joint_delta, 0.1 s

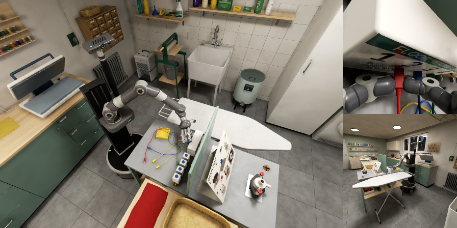R joints -50 50 -9 85 -85 58 140, 725 326 925, 75 -38 -54, 14 -71 69, 7, tips 0 -18 157, 30 94 176, 0 13 159, -30 94 176. Torso joints 709. Base. Camera 1153 -302 2134, -47 46 -75, 73 68 -4

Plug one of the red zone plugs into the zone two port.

R507512501479504499487493t500514493i500500500m500477486r500500500 B500500500
